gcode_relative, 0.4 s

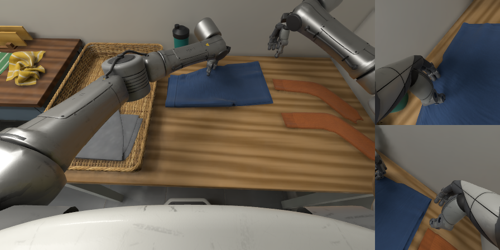R 761 -373 924, -9 0 -100, 100 0 -9, 45, tips 14 20 134, 25 81 136, 6 82 135, -11 82 131. L 777 -117 808, -13 5 -99, -91 38 14, 45, tips 14 -20 134, 24 -81 135, 6 -82 135, -11 -81 131. Base. Head 0 58. Camera 126 -2 1346, 52 0 -85, 0 -100 0

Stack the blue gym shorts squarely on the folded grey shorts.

T1 G91 G1 X0.0 Y0.0 Z0.0 A0.0 B0.0 C0.0 S44.9
T2 G91 G1 X4.5 Y-20.0 Z-1.1 A0.0 B0.0 C0.0 S45.4
